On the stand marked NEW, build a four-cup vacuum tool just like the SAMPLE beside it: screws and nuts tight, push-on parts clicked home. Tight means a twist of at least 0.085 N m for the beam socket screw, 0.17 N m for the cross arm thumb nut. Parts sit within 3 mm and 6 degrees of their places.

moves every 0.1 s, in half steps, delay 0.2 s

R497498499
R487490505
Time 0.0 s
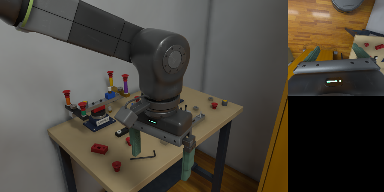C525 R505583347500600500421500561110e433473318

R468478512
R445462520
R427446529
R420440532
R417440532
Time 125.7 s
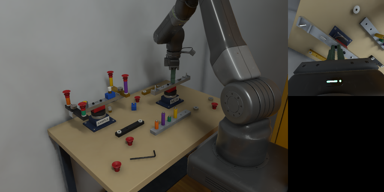C525 R535614528500600500483500401008e545491462

R501498494500604500500
R501498494500604500500
R499498496498604501500
R498498494498604501500
R498498494498604501500
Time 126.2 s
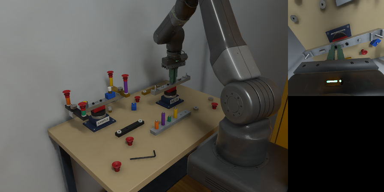C525 R535614529500600501409500459008e545490462

R498498494500604500500
R498498494500604500500
R498498494498604501500
R498498494498604501500
R498498494500604500500
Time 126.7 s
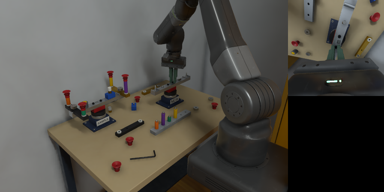C525 R535614529500600501415500552008e545491462

R499498496500606500500
R500498497500606500500
R502498496500604500500
R502498496500604500500
R501498494500598500500
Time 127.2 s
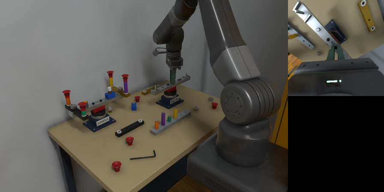C525 R534614528500600500496500600008e545491462

R501498494500562500500
hold
R499498496500504500500
hold
hold
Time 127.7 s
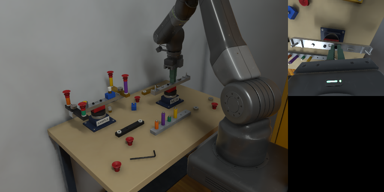C525 R535614528500600500558500582009e545491462

R499498496500500500511
hold
hold
hold
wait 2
R500500497500492500500
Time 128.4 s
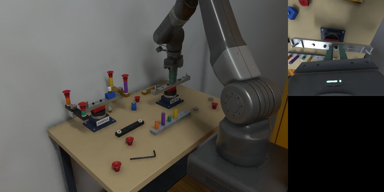C525 R535614528500600500558500581020e545491462

R500498497500454500500
R500498497500414500500
R500498497500394500500
R500500497500392500500
R500498497500392500500
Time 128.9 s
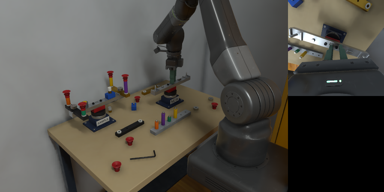C525 R535614528500600500528500596020e545491462

R500498497500390500500
R499498498500390500500
R500498500500392500500
R502498499500392500500
R500498497500390500500
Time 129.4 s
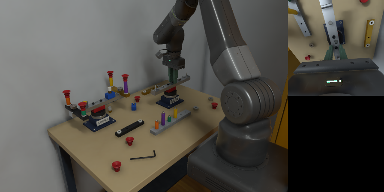C525 R535614528500600500433500574020e545491462

R500498497500390500500
R500498497500392500500
R500498497500392500500
R500498497500390500500
R499500498500390500500
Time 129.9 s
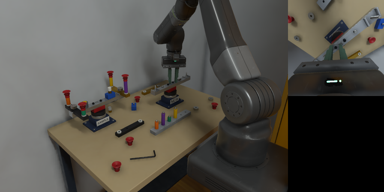C525 R535614528500600500402500481020e545491462

R499500498500392500500
R500498497502392499500
R502498499502390499500
R500498497500390500500
R500498497500392500500
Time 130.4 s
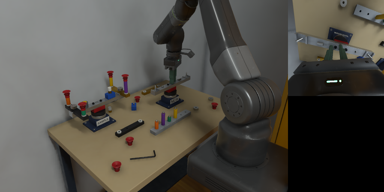C525 R535614528500600500465500406020e545491462

R500498497500392500500
R500494497500398500500
R499476498500436500500
R495460496500474503500
R470464487496482505500
